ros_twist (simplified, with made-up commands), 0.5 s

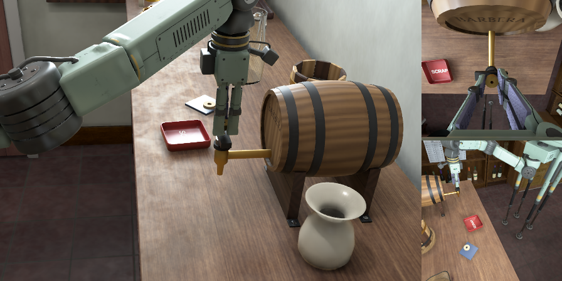R 786 -150 177, 1 0 -100, -28 -96 0, 23. Camera 387 -866 637, 39 76 -52, 90 -43 6

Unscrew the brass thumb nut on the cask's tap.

twist: {linear: {x: 0.001, y: 0.000, z: 0.000}, angular: {x: 0.00, y: 0.00, z: 0.00}}
gripper: {position: 0.037}
